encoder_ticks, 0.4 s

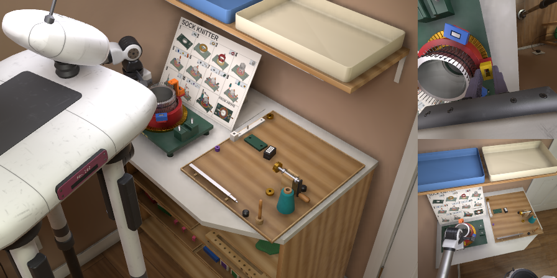R joints -94 102 80 124 75 92 73, 574 192 145, 0 0 -100, -97 25 0, 22. Torso joints 571. Base. Camera -428 -785 1179, 62 42 -66, 55 -84 -2
979,3203,2958,3464,2897,3090,2873,22,571,0,0,2048

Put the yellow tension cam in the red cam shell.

979,3195,2973,3467,2911,3083,2875,0,571,0,0,2048
